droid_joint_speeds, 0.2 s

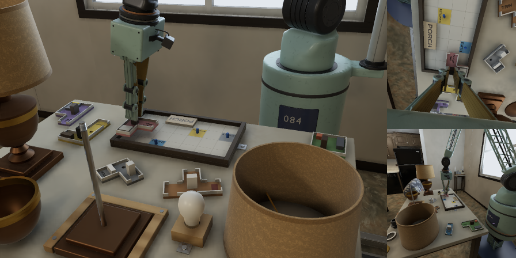R joints 37 27 129 -25 19 -103, 483 -402 81, 0 -18 -98, 100 -1 0, 15. Torso joints 18. Camera 1207 38 492, -81 -31 -50, -34 94 -3

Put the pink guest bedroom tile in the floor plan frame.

[0.00, 0.06, 0.02, -0.10, -0.08, 0.11, 1.00, 0.000]
